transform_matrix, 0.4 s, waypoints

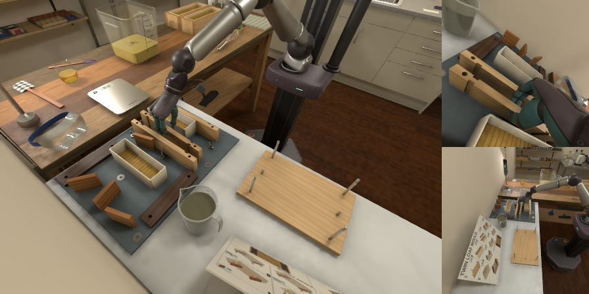R 724 -187 72, 0 0 -100, 100 -1 0, 13, tips 15 33 124, 23 62 125, 6 61 125, -10 40 61, -21 40 56. Base. Camera 1076 269 625, -55 -35 -76, -59 80 5
matrix: 0.014 1.000 -0.001 0.724 1.000 -0.014 0.000 -0.187 0.000 -0.001 -1.000 0.072; gripper: 0.013; thumb: 0.015 0.033 0.124; index: 0.023 0.062 0.125; middle: 0.006 0.061 0.125; ring: -0.010 0.040 0.061; little: -0.021 0.040 0.056
base: 0.000 0.000 0.000

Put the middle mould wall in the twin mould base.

matrix: 0.014 1.000 0.000 0.724 1.000 -0.014 0.000 -0.187 0.000 0.000 -1.000 0.091; gripper: 0.000; thumb: 0.017 0.050 0.119; index: 0.023 0.055 0.123; middle: 0.005 0.052 0.121; ring: -0.010 0.041 0.057; little: -0.021 0.040 0.053
